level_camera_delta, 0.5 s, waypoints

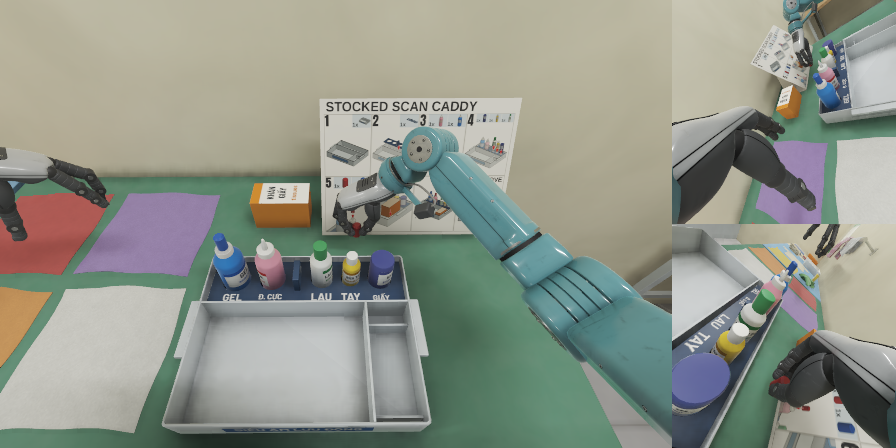R 40 480 406, 0 100 0, -99 0 17, 8, tips 15 33 124, 21 54 125, 4 58 125. L -422 349 323, 0 100 0, -76 0 -65, 95, tips 15 8 124, 21 -102 125, 4 -102 125. Base. Head 0 49. Camera 576, 0 75 66, 100 0 0

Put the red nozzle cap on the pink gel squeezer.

R491410496500500500492t500508498i499496498m500497499 L500500500t500500500i500500500m500500500 B500500500 E499500
